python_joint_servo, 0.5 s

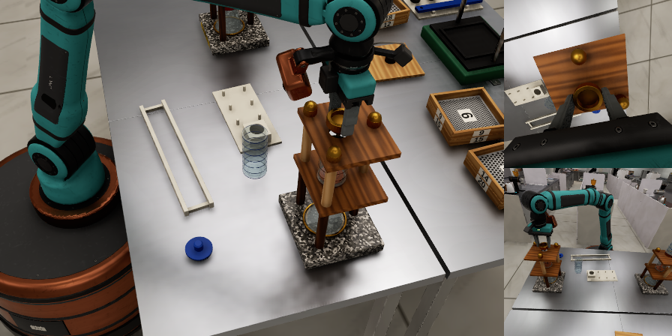R joints 62 15 72 0 93 138, 413 -660 330, 0 0 -100, -35 -94 0, 49. Base. Camera -143 -1150 1008, 39 54 -75, 81 -59 0
arm.servo_j([1.082, 0.263, 1.254, 0.001, 1.619, 2.417])
arm.gripper.move(0.049)
base.move(0.000, 0.000, 0.000)

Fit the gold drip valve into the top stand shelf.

arm.servo_j([1.082, 0.260, 1.281, 0.002, 1.594, 2.416])
arm.gripper.move(0.037)
